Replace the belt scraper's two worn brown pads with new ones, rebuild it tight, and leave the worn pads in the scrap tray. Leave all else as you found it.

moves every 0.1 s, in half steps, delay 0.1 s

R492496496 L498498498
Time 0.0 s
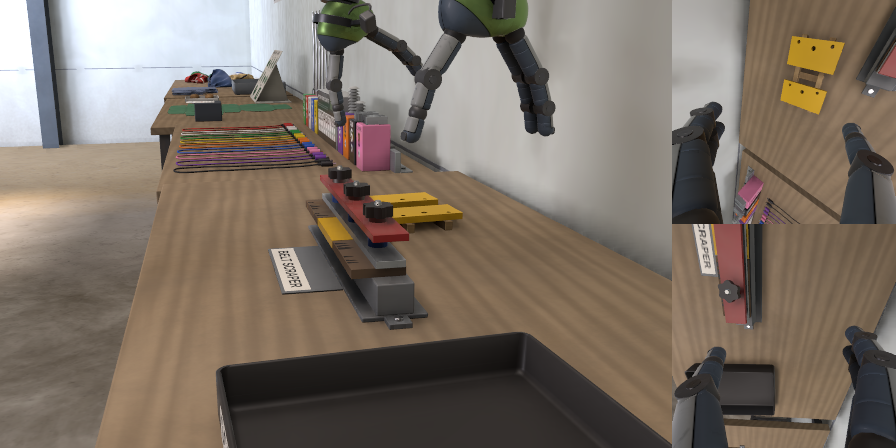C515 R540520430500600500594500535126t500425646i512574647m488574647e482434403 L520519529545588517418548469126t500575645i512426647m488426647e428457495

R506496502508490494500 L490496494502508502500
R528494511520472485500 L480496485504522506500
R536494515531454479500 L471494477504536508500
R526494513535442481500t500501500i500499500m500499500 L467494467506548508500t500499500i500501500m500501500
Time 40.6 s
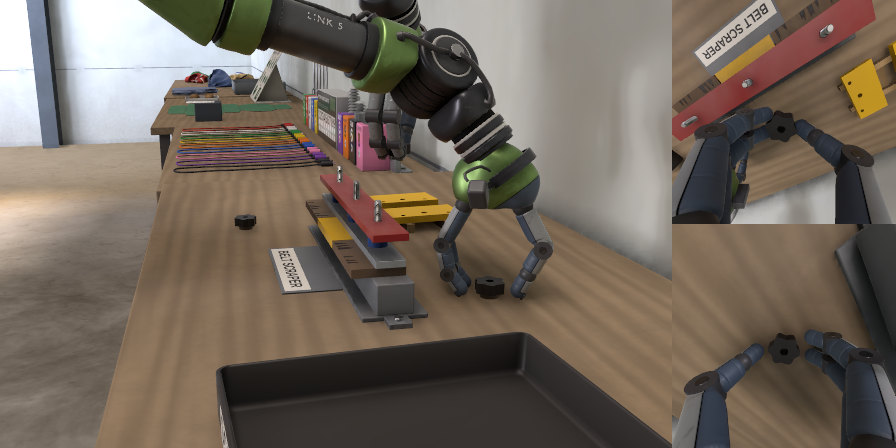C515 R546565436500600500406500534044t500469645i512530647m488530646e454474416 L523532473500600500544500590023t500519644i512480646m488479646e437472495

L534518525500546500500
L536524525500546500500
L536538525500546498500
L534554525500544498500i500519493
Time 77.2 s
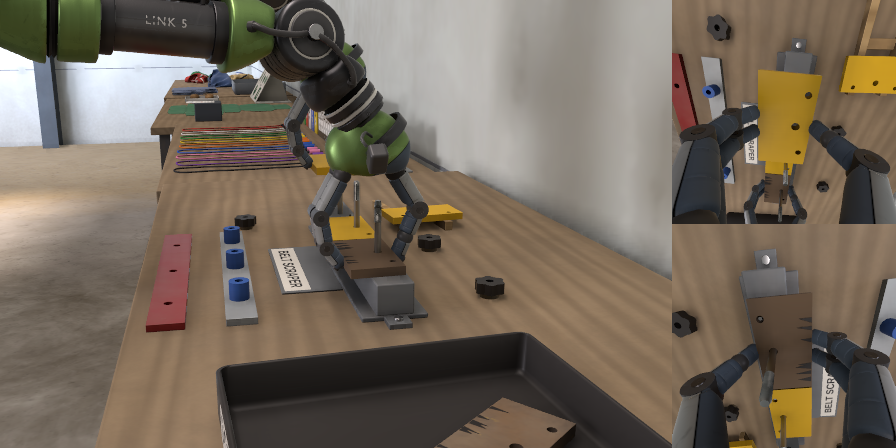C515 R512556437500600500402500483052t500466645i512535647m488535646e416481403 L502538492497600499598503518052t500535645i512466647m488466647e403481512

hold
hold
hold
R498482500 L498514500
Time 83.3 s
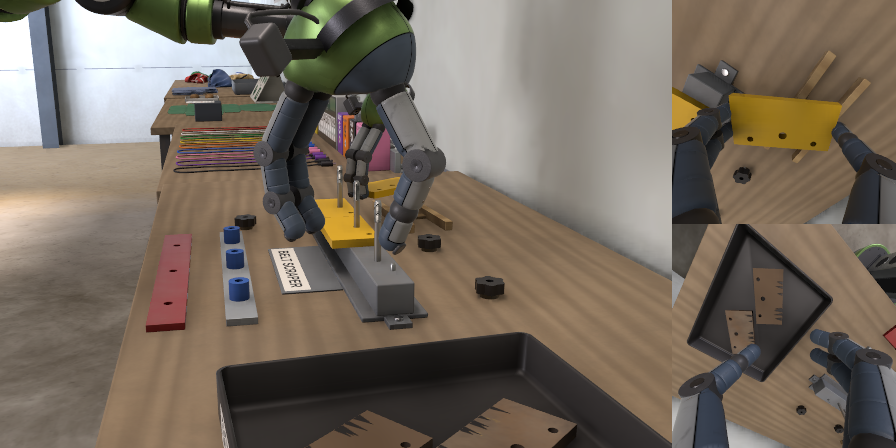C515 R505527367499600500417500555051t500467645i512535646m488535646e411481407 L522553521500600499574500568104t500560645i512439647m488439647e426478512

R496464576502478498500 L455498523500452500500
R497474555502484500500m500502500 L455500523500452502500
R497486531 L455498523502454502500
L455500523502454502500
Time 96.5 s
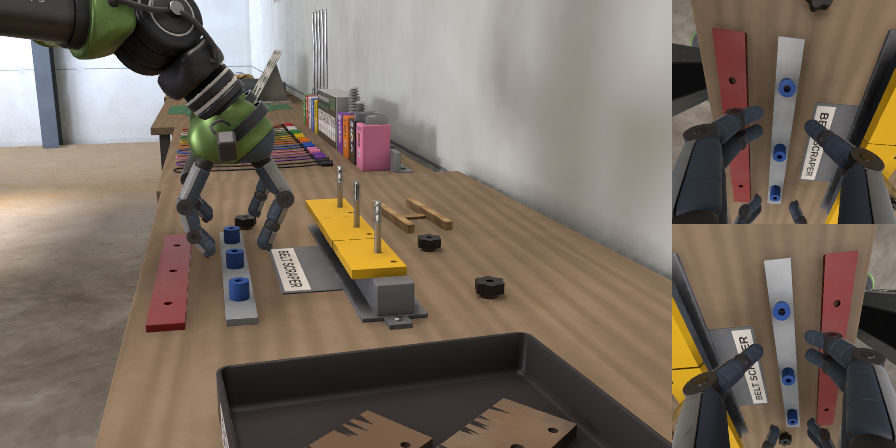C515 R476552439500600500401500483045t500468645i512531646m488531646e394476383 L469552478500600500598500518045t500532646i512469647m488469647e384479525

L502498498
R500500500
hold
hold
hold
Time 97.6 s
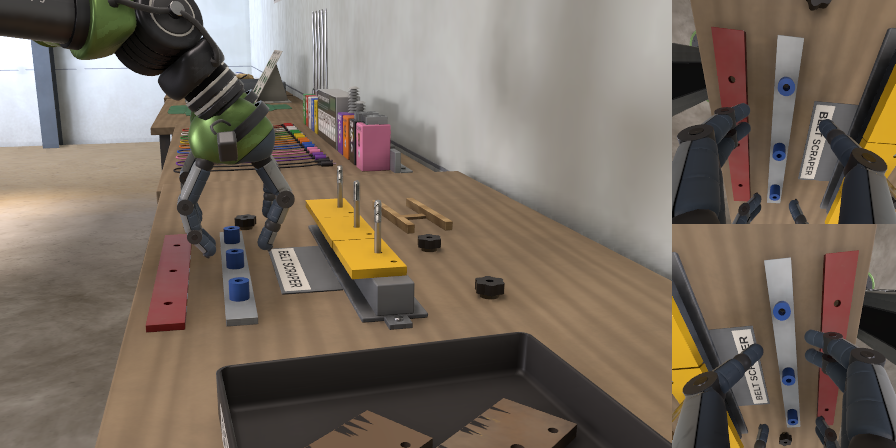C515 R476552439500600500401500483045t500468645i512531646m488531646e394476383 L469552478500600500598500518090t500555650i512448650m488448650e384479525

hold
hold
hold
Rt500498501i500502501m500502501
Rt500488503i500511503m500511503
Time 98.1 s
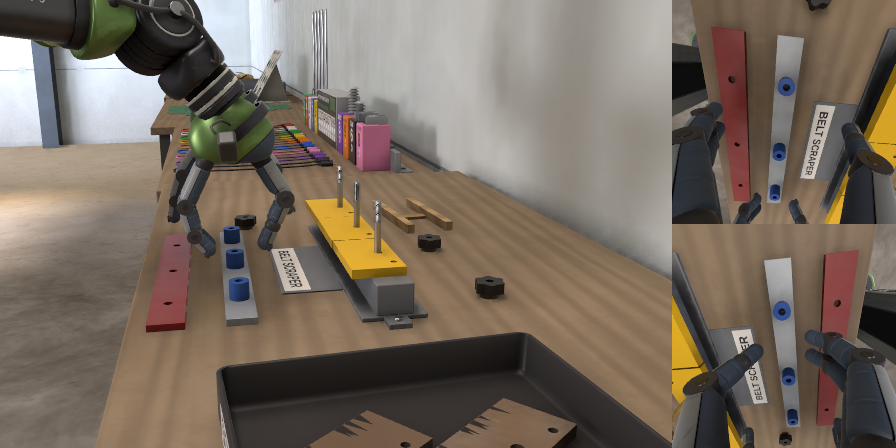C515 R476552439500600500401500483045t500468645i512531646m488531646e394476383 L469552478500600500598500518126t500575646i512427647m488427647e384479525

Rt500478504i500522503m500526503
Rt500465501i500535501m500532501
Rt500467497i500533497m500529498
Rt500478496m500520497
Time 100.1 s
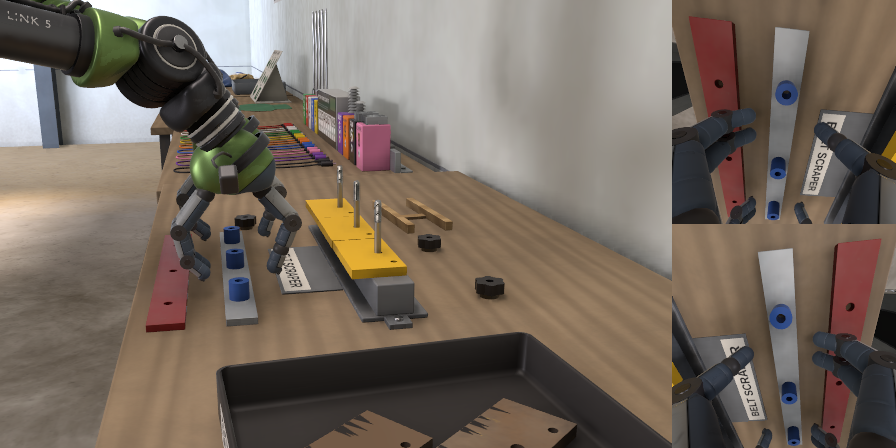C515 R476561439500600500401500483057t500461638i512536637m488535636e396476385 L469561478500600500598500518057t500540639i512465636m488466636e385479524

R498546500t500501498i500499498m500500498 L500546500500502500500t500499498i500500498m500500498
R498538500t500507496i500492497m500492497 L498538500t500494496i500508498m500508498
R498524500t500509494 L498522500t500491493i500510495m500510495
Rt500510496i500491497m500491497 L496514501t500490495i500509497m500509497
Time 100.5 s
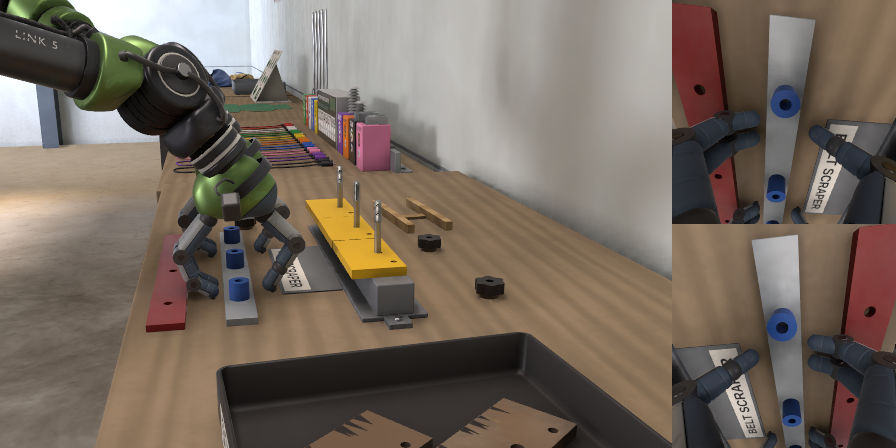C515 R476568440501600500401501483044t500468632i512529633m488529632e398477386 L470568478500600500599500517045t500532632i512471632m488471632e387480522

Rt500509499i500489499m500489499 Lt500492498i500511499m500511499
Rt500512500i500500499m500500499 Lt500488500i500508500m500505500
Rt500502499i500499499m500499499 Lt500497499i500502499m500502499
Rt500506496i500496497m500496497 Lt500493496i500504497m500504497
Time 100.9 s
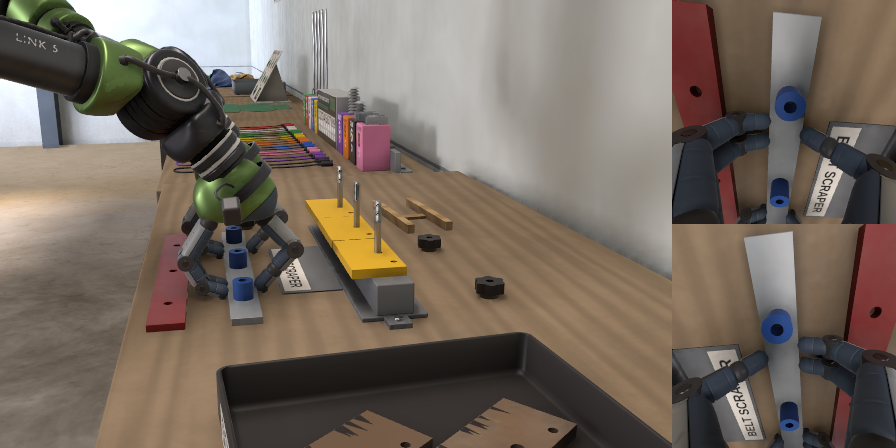C515 R476569440501600500402501483029t500477630i512523631m488523631e398477386 L470569478501600500599499517028t500523630i512479632m488479631e388480522

Rt500511493i500488495m500488495 Lt500487491i500510494m500510494
Rt500514491i500487494m500487494 Lt500485491i500512494m500512494
Rt500513493i500489495m500489495 Lt500484492i500513495m500513495
R495500497t500515493i500487495m500488495 L496498501t500485493i500513495
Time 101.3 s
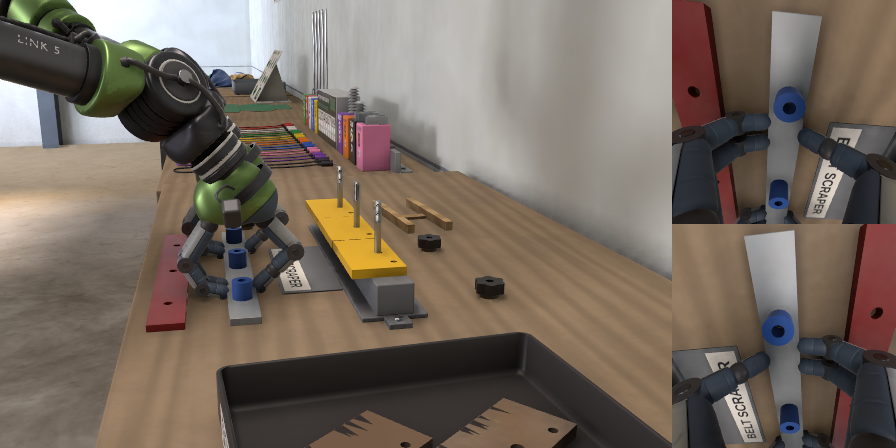C515 R476569440501600500401501483025t500478626i512521629m488521629e398477387 L470569478500600499599500517025t500522627i512479630m488479629e388480522

R496492499t500514494 L496490501t500486493
R496484499 L496484501t500490496i500513494m500513494
R498480498 L498480502t500487495i500514494m500514494
R500480498t500515492m500488495 L500478502t500485492
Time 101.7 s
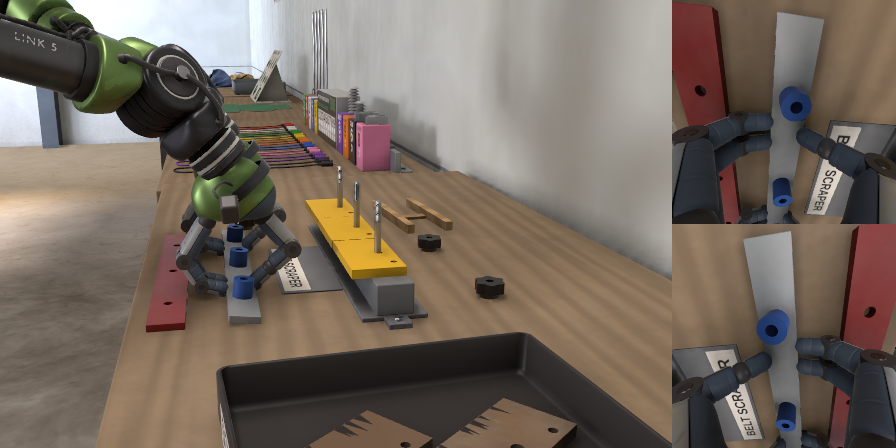C515 R476568440500600500401500483022t500480626i512519629m488519629e398477386 L469568478500600499599500517022t500521627i512481630m488481630e387480522

hold
Lt500483490
hold
hold
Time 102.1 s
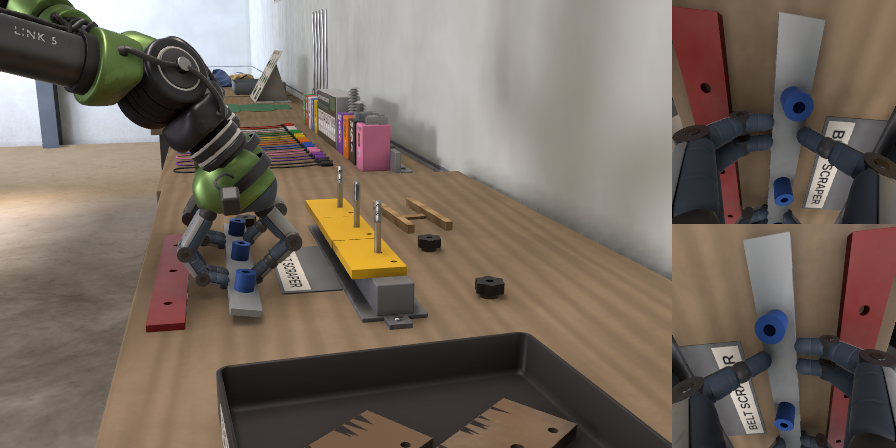C515 R476566440500600500401500483022t500479627i512518629m488518629e397477386 L469566478500600499599500517022t500521628i512482630m488482630e387480523

R498484498500498498500t500516490i500489495m500489496 L498484502500498498500
R498468498501498496500 L498468502501498496500
R498446498501498492500 L496446501501498492500
R496428499502498489500 L496428501502500489500
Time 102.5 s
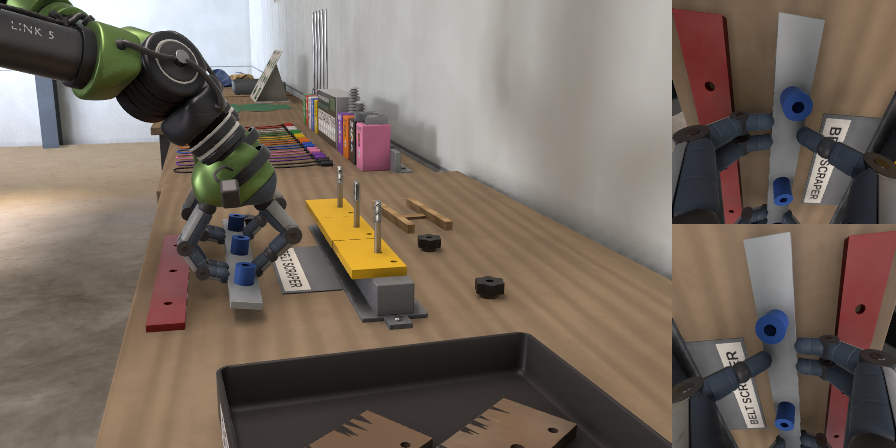C515 R476563440501600500402501483022t500479627i512518630m488518629e397477385 L469563478501600500599499517022t500521628i512482630m488482630e386480523

R496410499502498486500 L496410501502500488500
R498400500502498486500 L498400502502498486500
R510398500501500484500 L511398502502498486500
R529406505502498486500 L528406508502498486500
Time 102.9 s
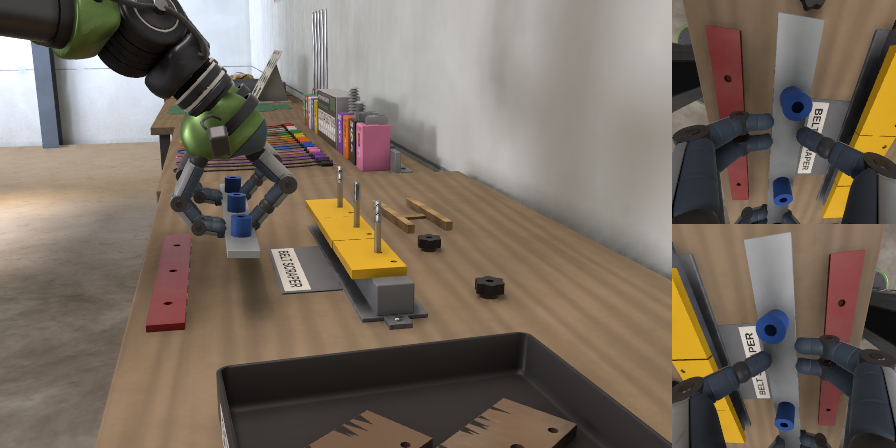C515 R476549440509600501402509482022t500479627i512518630m488518630e392474380 L469549478509600501598491517022t500521628i512482630m488482630e382478527

R554426510502498488500 L554426512502500489500
R577450514 L576448516501498492500
R594474515 L592472518
R602488518500500498500 L600486520
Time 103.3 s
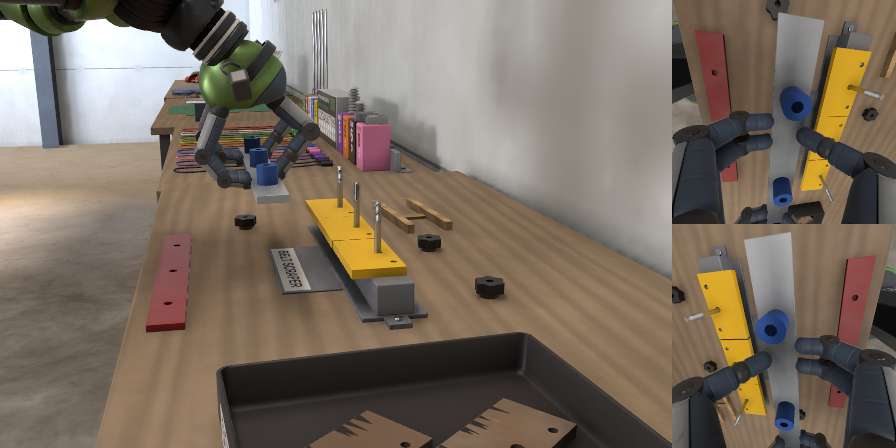C515 R485537441515599502403515482022t500479627i512519630m488518630e392475382 L479537479515599502597485518022t500521628i512482630m488482630e382479526

R602496518t500517489i500489495 L602496520
R602498518 L602498520
R594502515 L594500517
R581506513 L579504516
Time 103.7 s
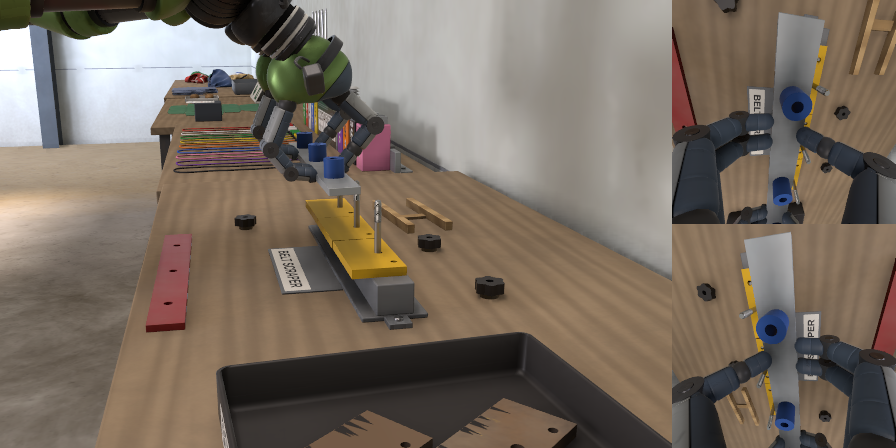C515 R503536444515599502403515482022t500480627i512519630m488518630e403479393 L496537482515599501597485518022t500521628i512482630m488482630e391481517

R554514508 L553512512
R529520503 L528520508
R508516501 L509516503
hold
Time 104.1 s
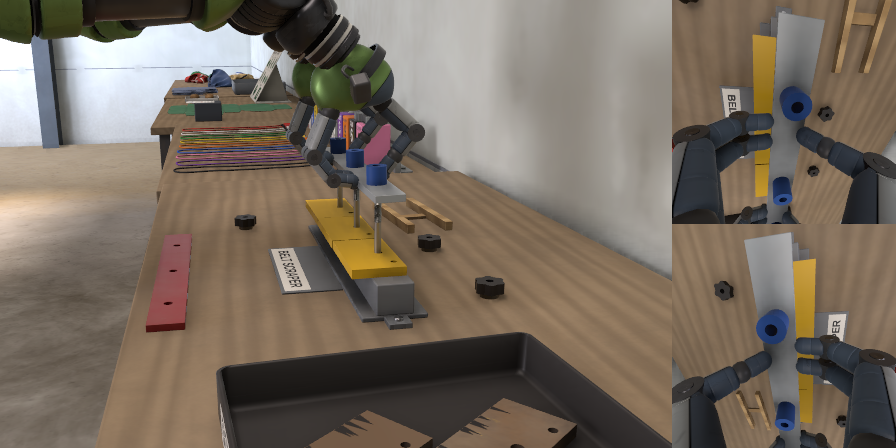C515 R513539446515599502403515482022t500480627i512519630m488519630e411481399 L506539484515599501597485518022t500521628i512482630m488482630e400481513

hold
hold
L498498502500500500500
hold
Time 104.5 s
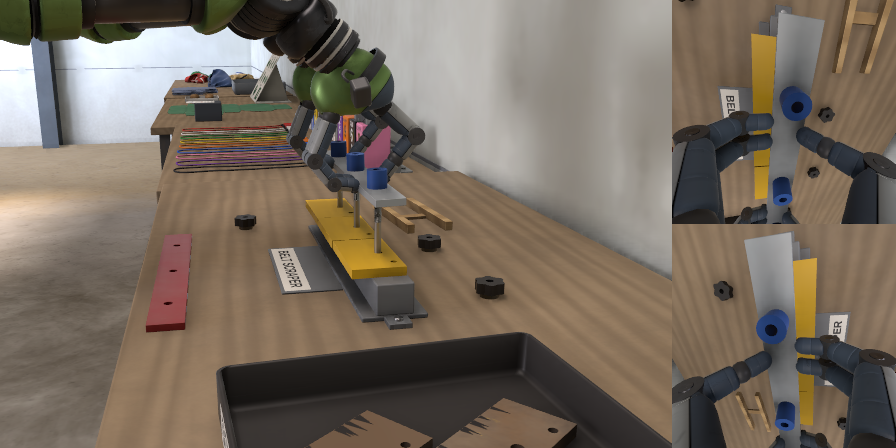C515 R512540446515599502403515482022t500480627i512519630m488519630e412481400 L505540484515599502597484518022t500521628i512482630m488482630e400481513

hold
R498500498 L496498501
R498504498500500502500 L496502501500500502500
R498508498 L498506500501500504500
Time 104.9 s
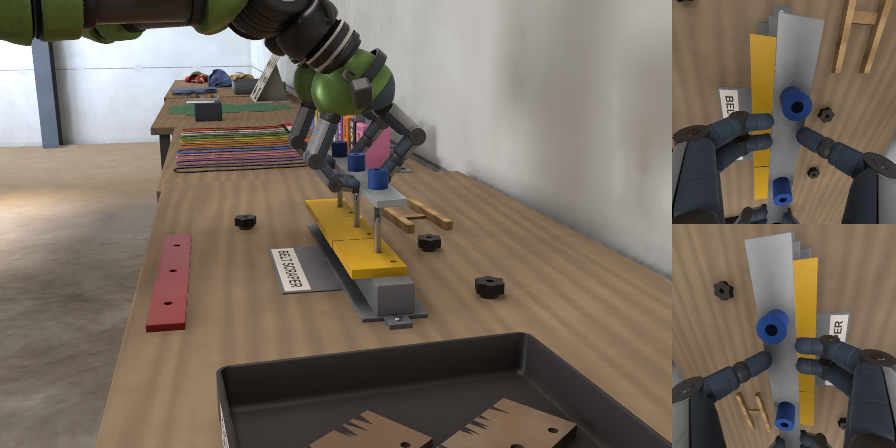C515 R513540446515599502403515482022t500480627i512519630m488519630e412481400 L506540484515599502597485518022t500521628i512482630m488482630e400481513

R498510498501500504500 L498508500
R498512498 L498510500
R498512498 L498512500
R498512498 L498512500
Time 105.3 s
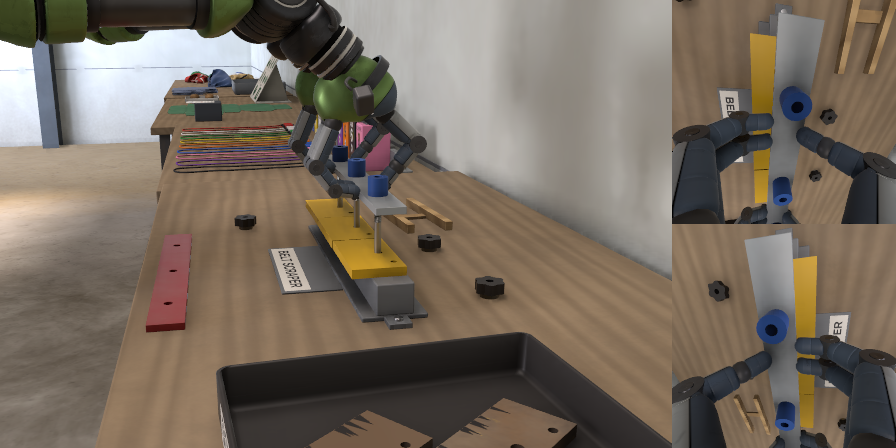C515 R513542446513599502403513482022t500480627i512519630m488519630e412481400 L506542484514599502598486517022t500521628i512482630m488482630e401481512

R498510498 L496510501
R498510498t500517488i500489496m500489496 L496508501
L496506501
hold
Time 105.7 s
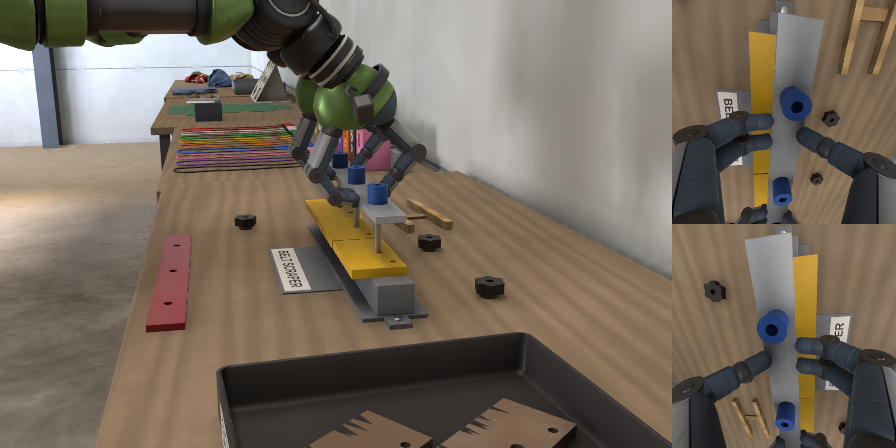C515 R513544446513599502402513482022t500480627i512519630m488519630e413481400 L506544484514599502598486517022t500521628i512482630m488482630e401481512

R498500498
hold
hold
R498514498 L496514501
R498530498 L498530500
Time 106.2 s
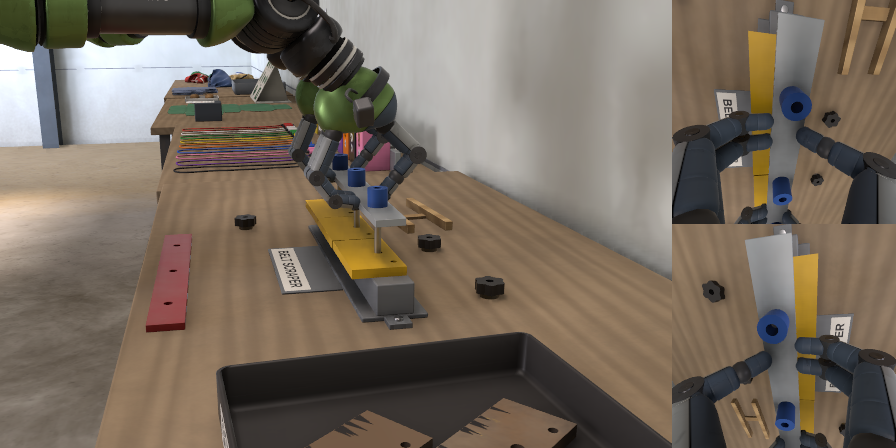C515 R513545446513599502402513482022t500480627i512519630m488519630e413481400 L506545484514599502598486517022t500520628i512482630m488482630e401481512

R498546498 L498548500
R498552498 L498552500
R498546498 L496546501
R498534498t500514491i500492497m500492497 L496534501t500488494i500510495m500510495
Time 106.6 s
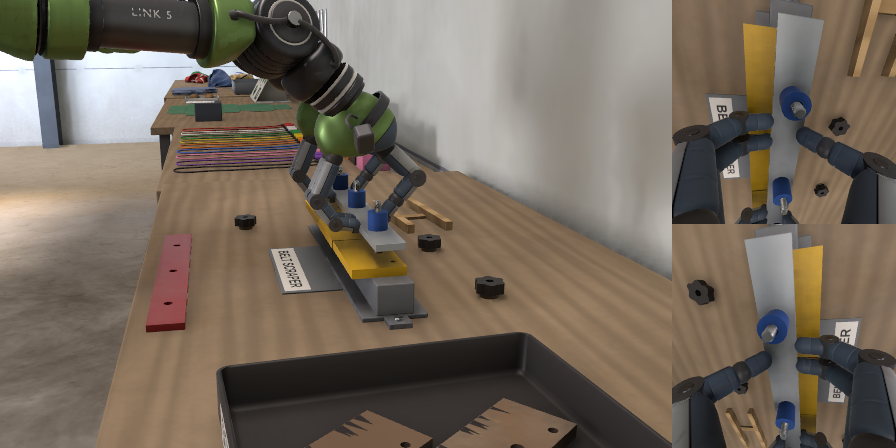C515 R513553446513599502402513482022t500480627i512519630m488519630e414481401 L506552484514599502598486517022t500520628i512482631m488482630e402481512

R498518498t500505497i500497499m500497499 Lt500496498i500504498m500504498
Rt500499500i500501500m500501500 Lt500501500i500499500m500499500
Rt500498500i500502500m500502500 Lt500502500i500498500m500498500
R498496498t500496500i500504500m500504500 L498494500t500504500i500496500m500496500
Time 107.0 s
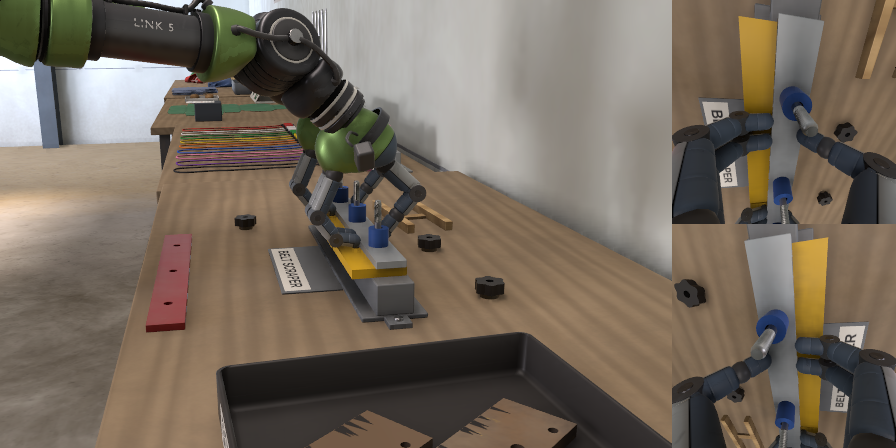C515 R513556446513599502403513482023t500479627i512519631m488519631e415481402 L506556484514599502597486517023t500521628i512481631m488481631e403481511

R498482500t500495500i500505500m500505500 L498480500t500505500i500495500m500495500
R498460500t500491501i500510500m500510500 L498460498t500509501i500489500m500489500
R492428499i500509500m500509500 L491430497
R479404497t500497502i500504500m500505500 L479406495500500502500t500503501i500496500m500496500
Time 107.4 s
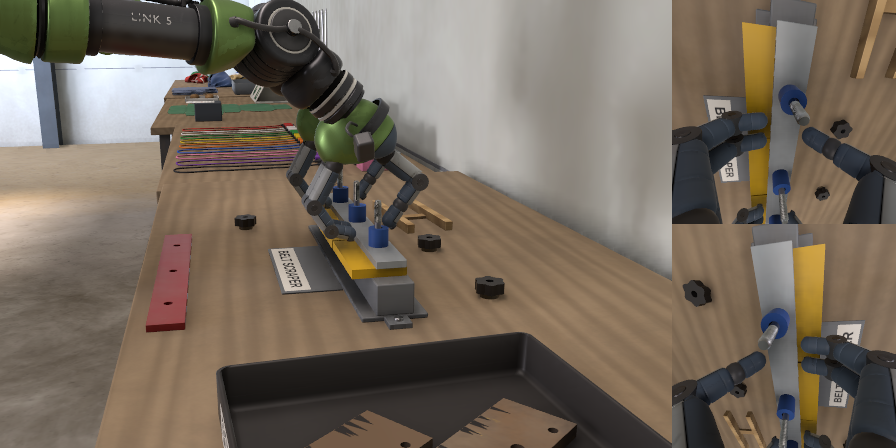C515 R513552446513599502403514482037t500472628i512526631m488526631e414481401 L506552484514599502597486518038t500528629i512474631m488474631e403481512

R448402492498500502500t500494504i500506503m500506503 L450400492499500504500t500506503i500494503m500494503
R417416485499500506500 L417414487499500506500
R389446479499500508500i500504502m500504502 L390444481499500508500t500504502i500496502m500496502
R375470477500500510500 L375472477499500508500
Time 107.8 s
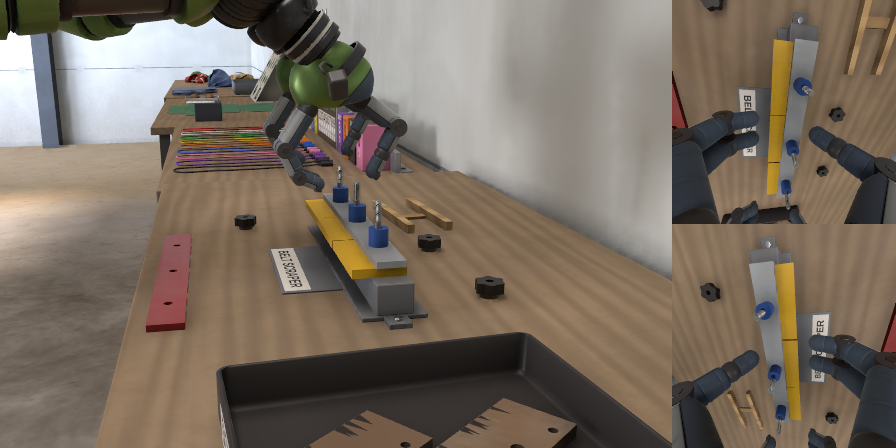C515 R504537444512599502402512482050t500466632i512533633m488533633e407480397 L497536483512599501598488518050t500534632i512467633m488467633e396481514

R367490477498500511500 L367490477500500510500
R365498477498500511500 L364498475498500511500
R366504475498500511500 L366502475498500511500
R368512474498500511500 L369512476498500511500
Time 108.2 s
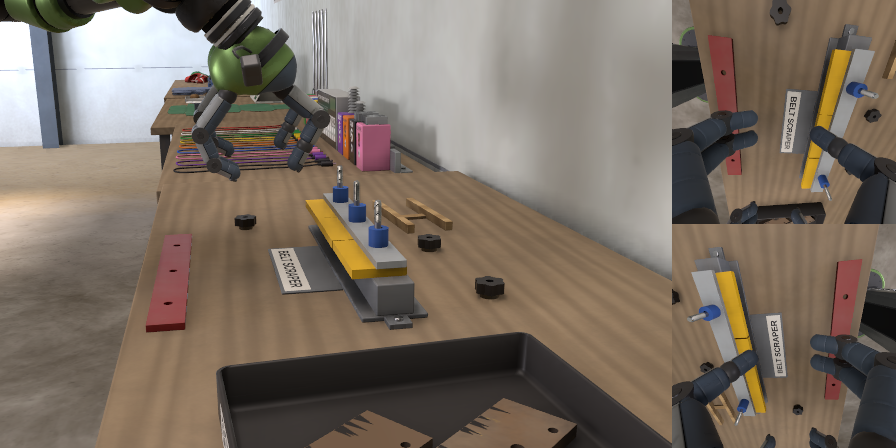C515 R481534440506600501402506482052t500465632i512534633m488534633e394476385 L474534479507600501598493518052t500535632i512466633m488466633e384479523

R381536476500500510500 L381536478500500510500
R398564482499500508500 L398566482500500510500
R431592489 L431592489
R463606494 L463604494
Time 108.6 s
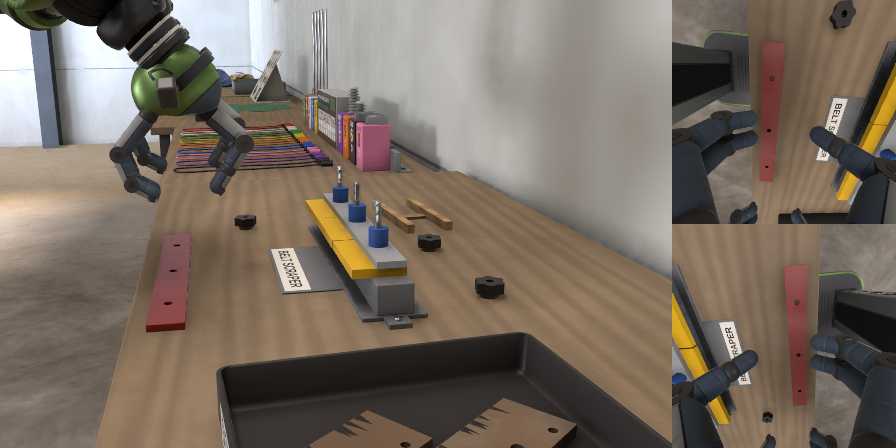C515 R461541437501600500402501482052t500465632i512534633m488534633e389470370 L454541475501600501598498518052t500535632i512466633m488466633e380476535

R486594498 L486592498
R496570501 L496570499
R498538500 L498540500
hold
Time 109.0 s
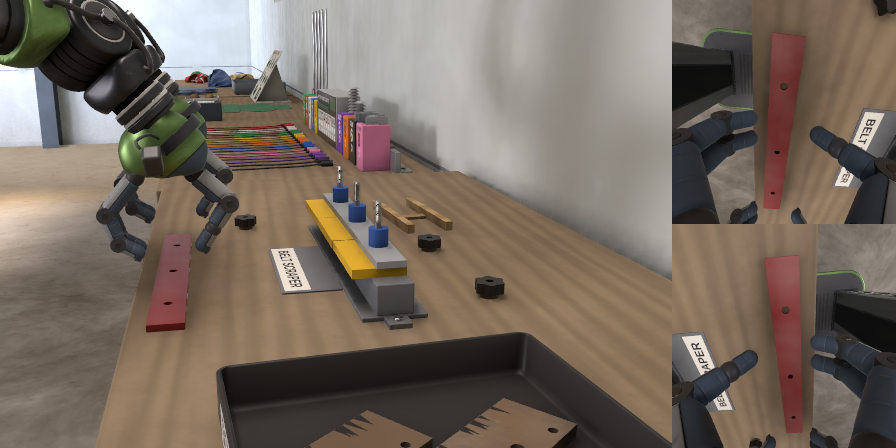C515 R458556436501600500402501482052t500465632i512534633m488534633e392470368 L451556475500600501598500518052t500535632i512466633m488466633e382477536

hold
hold
R498512500500502502500 L500512500
R496526501 L500526500
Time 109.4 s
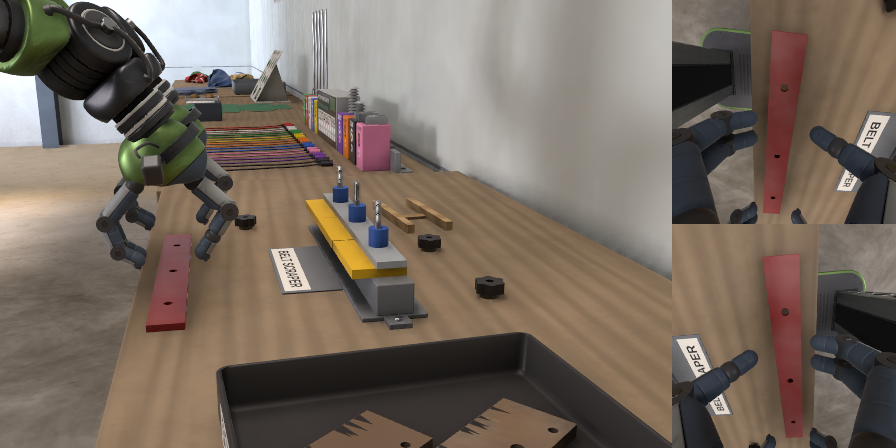C515 R458557436501600500402501482052t500465632i512534633m488534633e393470368 L451557475500600500598500518052t500535632i512466633m488466633e382477535

R494546501 L498546500
R494556501500502500500 L496556499
R496554501 L496552499
R498542500t500504497i500496497m500496497 L498540498498502500500t500496497i500504497m500504497
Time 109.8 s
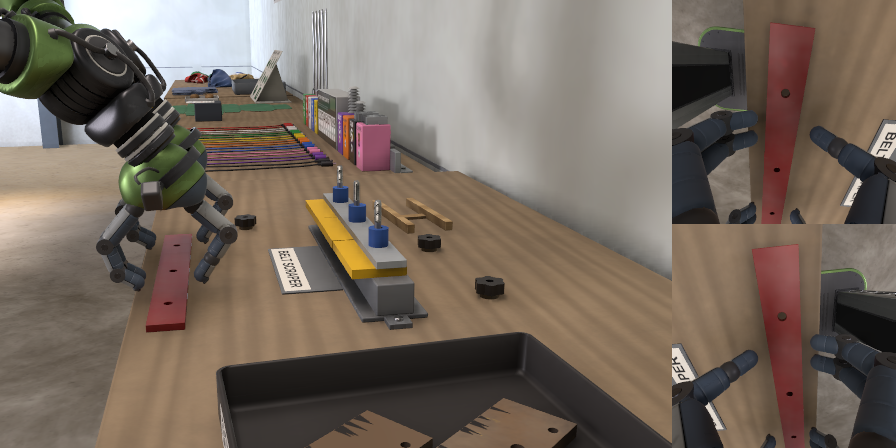C515 R457565436500600500401500483052t500465632i512534633m488534633e394471370 L451565475500600501598500518052t500535632i512466633m488466633e383477534

R500524500t500512497i500488497m500488497 L498524500t500488497i500512497m500512497
R498512500m500488498 L498514500
Rt500512500i500489499m500489499 L498506500500500500500t500489499i500511499m500511499
Rt500506501i500499500m500499500 Lt500499501i500503500m500503500
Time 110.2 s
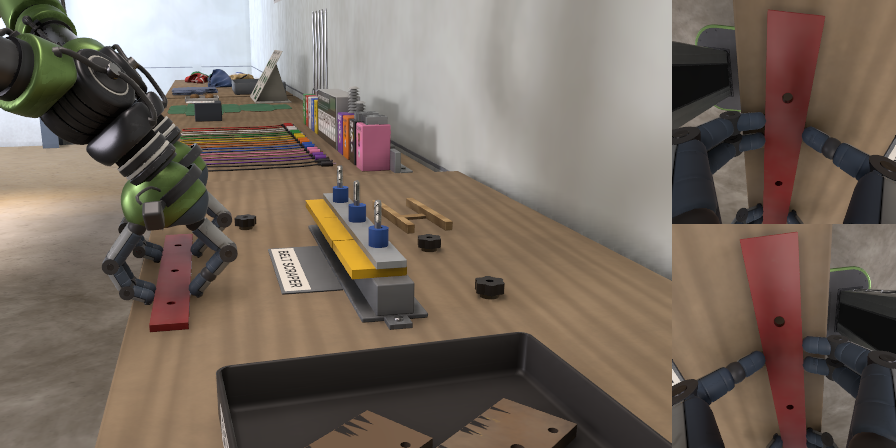C515 R458569436501600501401501484034t500473629i512525631m488525631e396472371 L451569474500600500599500517034t500526629i512475631m488475631e384478533

Rt500506497i500496498m500496498 Lt500493497i500504498m500504498
Rt500513493i500491495m500490495 Lt500487493i500509495m500509495
R495508497t500517489i500486493m500486493 Lt500481489i500513493m500513493
Rt500516491 Lt500483491m500513494
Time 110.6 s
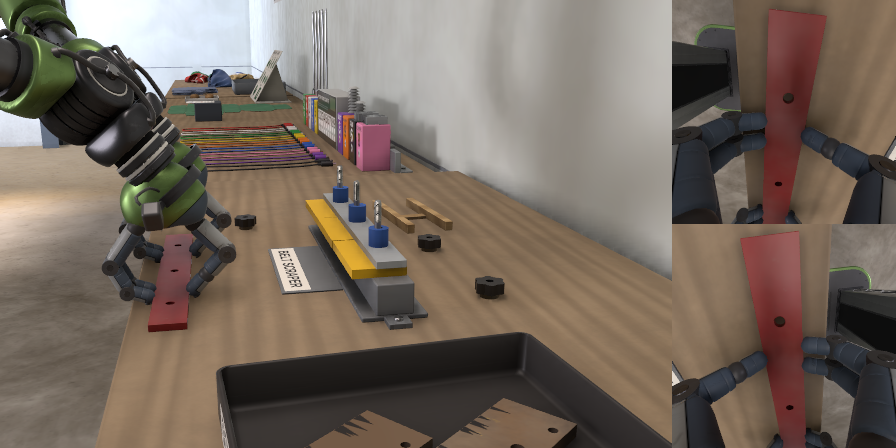C515 R457569436501600501401501484032t500475628i512524630m488524630e396472371 L451569474500600500599500517032t500525628i512476630m488476630e384478533

Rt500516492i500486494m500486494 Li500514495m500514495
Ri500486495 L498502502t500486494i500514494
R498496498 L498496502
R498490498 L498488502
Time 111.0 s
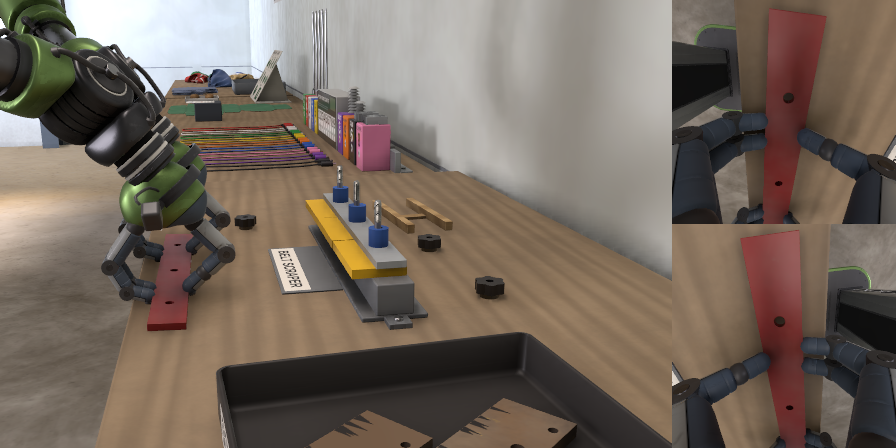C515 R457569436501600501401501484028t500479625i512524630m488524630e396472371 L451568474501600500599499517028t500522626i512477630m488477630e384478533

R500484498 L500482502t500486493i500512495m500512495
R500480498 L500480502t500483491i500512495m500512495
Rt500516491m500488495 L498484502
hold
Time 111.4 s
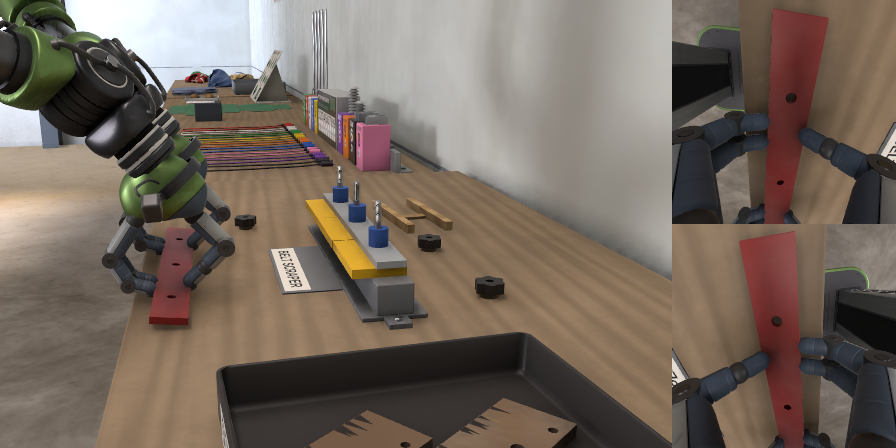C515 R457566436500600501401500484028t500477627i512522630m488522629e395472370 L451566474500600500599500517028t500523628i512478630m488478630e384478533

hold
hold
R500498498
R500496498 L500496502
R500482498500500498500 L500482502502500498500
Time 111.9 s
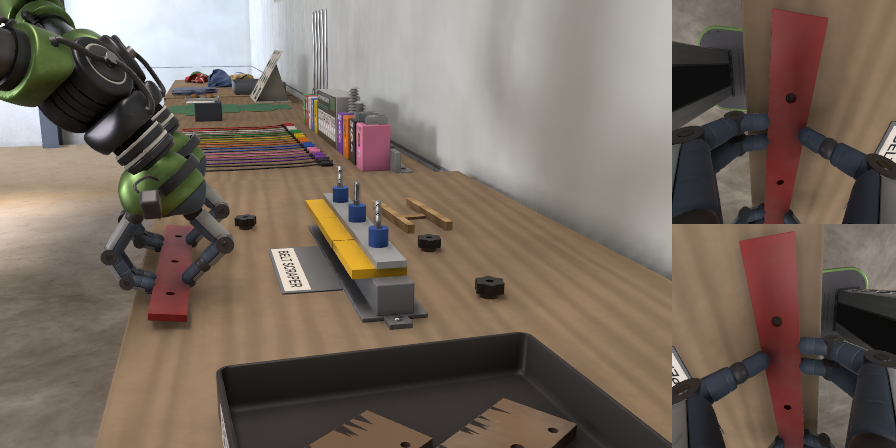C515 R457566436500600501401500483028t500477627i512522630m488522629e395472370 L451565474500600500599500517027t500523628i512478630m488478630e383477534

R500464498499500496500 L498464502501500496500
R498434498499500492500 L498436500501500492500t500482489i500511496
R500408498500500488500t500517490i500488496m500489496 L498410502500498488500
R506386499502500486500 L505388503502498486500
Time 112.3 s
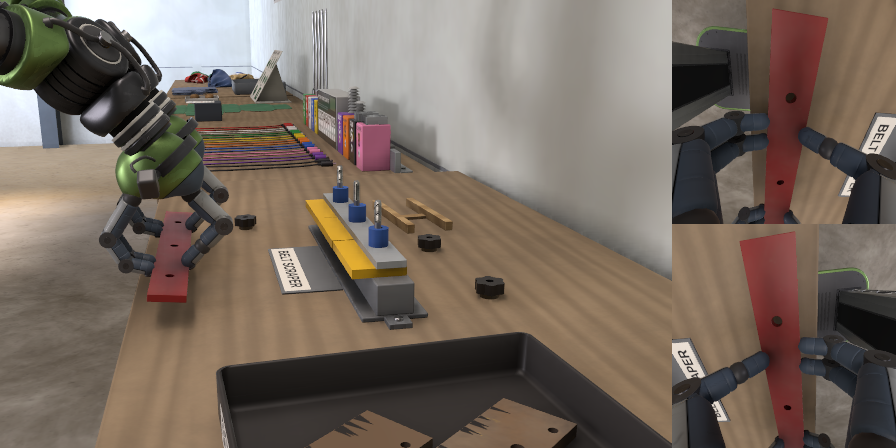C515 R457559436503600500401503483028t500477627i512522630m488522629e395471368 L451559474503600500599497517027t500522628i512478630m488478630e383477535

R518378501501500484500 L517380505501498484500
R548392509502498486500 L546394511502500486500
R579416514500500488500 L579416516502500488500
R608450519 L609450523
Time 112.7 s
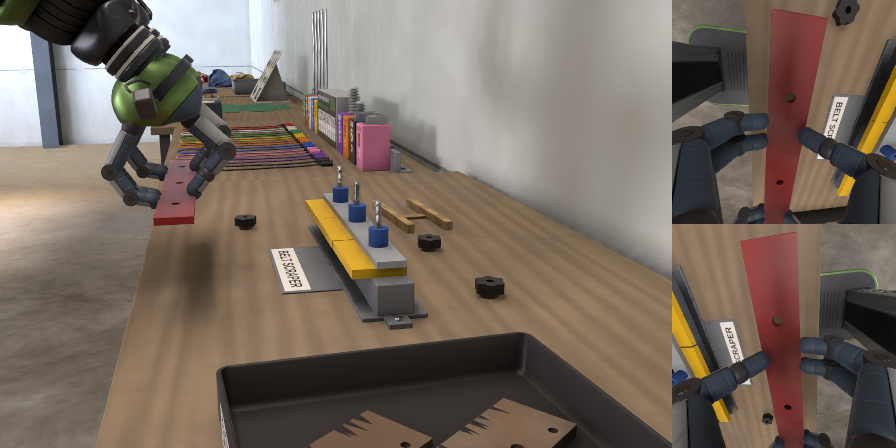C515 R462540437511599501402511483027t500478627i512522630m488522630e393468362 L455540475511599501598489517027t500522628i512478630m488478630e380475540

R627474522 L625476525
R635492523 L634494527
R637498523 L636500527
R637502523 L636502527
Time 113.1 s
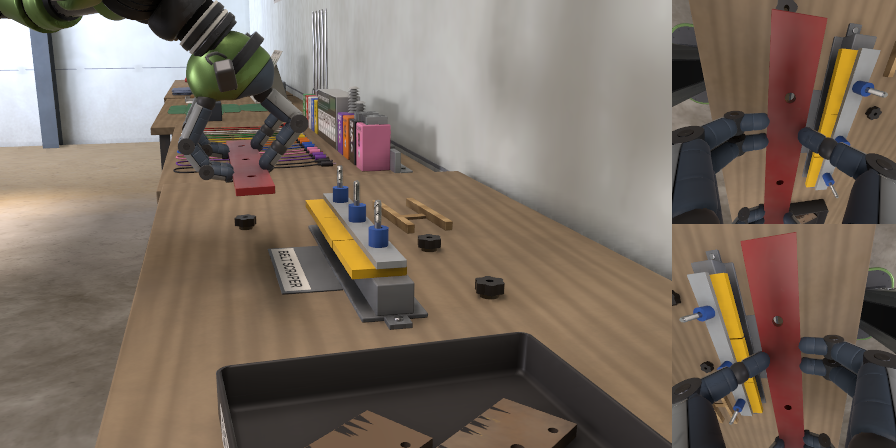C515 R483535441513599501402513483027t500478627i512522630m488522630e392474379 L476535479513599502598487517027t500522628i512478630m488478630e381478528

R635502521 L634502525
R625504521 L623504523
R608506517 L607508521
R575518512 L573518515
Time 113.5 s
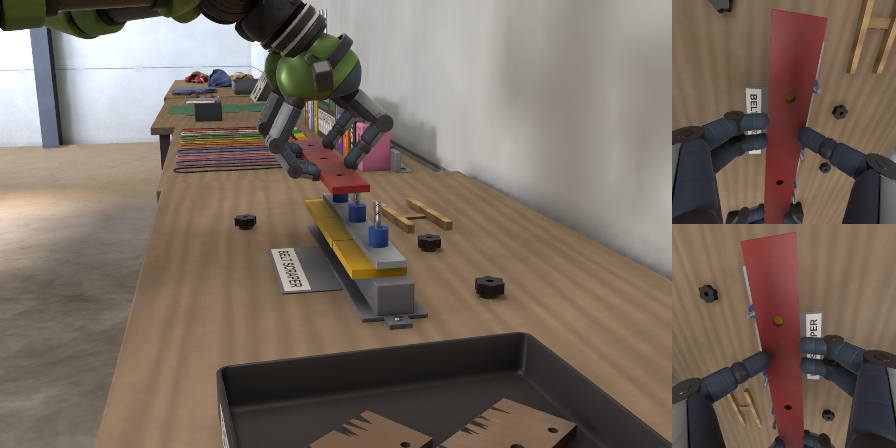C515 R505536445513599501402513483027t500478627i512522630m488522630e405480395 L499536483513599502598487517027t500522628i512478630m488478630e394481516

R539524506 L538526510
R512522500 L511522504t500482488m500512496
L498512502
hold
